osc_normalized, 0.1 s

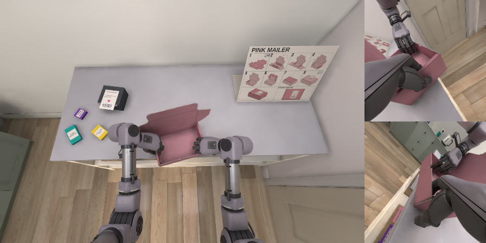R 366 -121 811, 17 4 -98, 4 100 5, 60, tips 15 9 125, 24 85 125, 5 84 125, -14 84 121, -36 84 109. L 368 128 817, -10 -2 -99, 6 100 -2, 0, tips 27 -52 120, 22 -70 129, 5 -65 128, -12 -60 126, -32 -65 111. Base. Camera 216 -3 1605, 36 -1 -93, -3 -100 0

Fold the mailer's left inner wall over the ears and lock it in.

[0.000, 0.000, 0.000, 0.000, 0.000, 0.000, -0.24, 0.000, 0.000, 0.000, 0.000, 0.000, 0.000, 0.000, 0.000, 0.000, 0.000, 0.000, 0.000, 0.000, 0.000, 0.000, 0.000, 0.000, 0.000, 0.000, 0.000, 0.000, 1.00, 0.000, 0.000, 0.000, 0.000, 0.000, 0.000, 0.000, 0.000, 0.000, 0.000, 0.000, 0.000, 0.000, 0.000, 0.000, 0.041, 0.090, 0.000]
